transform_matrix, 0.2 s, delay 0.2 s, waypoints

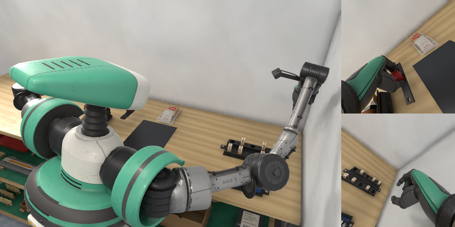R 671 -355 294, 3 -1 -100, 96 28 2, 20, tips 15 23 124, 16 72 125, 6 44 74, -10 40 66, -22 39 60. L 544 364 95, 5 1 -100, -97 -24 -5, 11, tips 15 -30 124, 21 -58 126, 4 -54 124, -12 -50 122, -28 -53 109. Base. Camera -299 -538 807, 68 52 -52, 62 -79 2
right matrix: -0.275 0.961 0.027 0.671 0.961 0.276 -0.011 -0.355 -0.018 0.023 -1.000 0.294; gripper: 0.020; thumb: 0.015 0.023 0.124; index: 0.016 0.072 0.125; middle: 0.006 0.044 0.074; ring: -0.010 0.040 0.066; little: -0.022 0.039 0.060
left matrix: 0.240 -0.970 0.048 0.544 -0.971 -0.239 0.011 0.364 0.000 -0.049 -0.999 0.095; gripper: 0.011; thumb: 0.015 -0.030 0.124; index: 0.021 -0.058 0.126; middle: 0.004 -0.054 0.124; ring: -0.012 -0.050 0.122; little: -0.028 -0.053 0.109
base: 0.000 0.000 0.000

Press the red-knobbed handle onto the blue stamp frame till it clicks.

right matrix: -0.275 0.961 0.028 0.671 0.961 0.276 -0.010 -0.355 -0.017 0.024 -1.000 0.294; gripper: 0.019; ring: -0.010 0.041 0.064; little: -0.022 0.040 0.058
left matrix: 0.035 -0.998 0.046 0.545 -0.999 -0.035 0.004 0.266 -0.002 -0.047 -0.999 0.113; gripper: 0.000; thumb: 0.016 -0.037 0.122; index: 0.021 -0.052 0.124; middle: 0.004 -0.053 0.124; ring: -0.012 -0.051 0.122
